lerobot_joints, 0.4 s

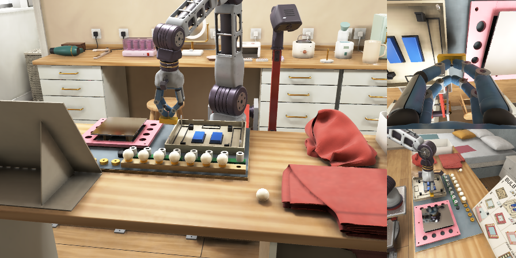R joints 26 -3 119 -6 69 67, 624 -178 909, -11 -6 -99, -1 -100 6, 0, tips 18 -7 146, 18 9 146, -18 5 145, -18 -6 145. Torso joints 180. Base. Camera 1786 86 1314, -92 -15 -37, -15 99 -2
{"j1.pos": 26.3, "j2.pos": -3.2, "j3.pos": 119.0, "j4.pos": -6.1, "j5.pos": 68.7, "j6.pos": 66.7, "grip.pos": 0, "thumb_x.pos": 18.4, "thumb_y.pos": -7.0, "thumb_z.pos": 146.4, "index_x.pos": 18.4, "index_y.pos": 9.0, "index_z.pos": 146.3, "middle_x.pos": -18.4, "middle_y.pos": 4.9, "middle_z.pos": 145.4, "ring_x.pos": -18.4, "ring_y.pos": -5.7, "ring_z.pos": 145.3, "t1.pos": 179.6, "forward.pos": 0.0, "left.pos": 0.0, "turn_left.pos": 0.0}

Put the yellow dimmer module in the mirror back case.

{"j1.pos": 13.8, "j2.pos": -14.7, "j3.pos": 130.5, "j4.pos": -6.2, "j5.pos": 72.3, "j6.pos": 78.9, "grip.pos": 0, "thumb_x.pos": 18.3, "thumb_y.pos": 5.8, "thumb_z.pos": 140.2, "index_x.pos": 18.4, "index_y.pos": -10.3, "index_z.pos": 136.7, "middle_x.pos": -18.4, "middle_y.pos": -11.4, "middle_z.pos": 136.7, "ring_x.pos": -18.4, "ring_y.pos": 10.6, "ring_z.pos": 136.7, "t1.pos": 179.6, "forward.pos": 0.0, "left.pos": -0.1, "turn_left.pos": 0.0}
